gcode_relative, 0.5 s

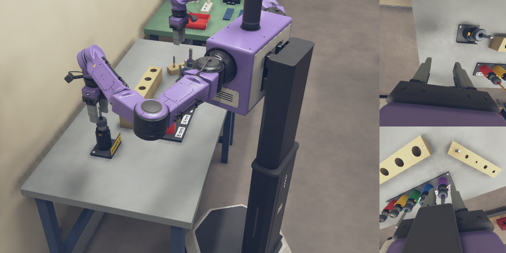R 530 -284 231, 0 0 -100, 6 -100 0, 38. L 389 421 273, 1 0 -100, 20 -98 0, 55. Base. Camera -513 1283 1125, 42 -68 -60, -84 -54 1

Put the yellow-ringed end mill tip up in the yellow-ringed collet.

T1 G91 G1 X48.5 Y-46.4 Z-45.6 A-0.3 B0.2 C50.4 S33.0
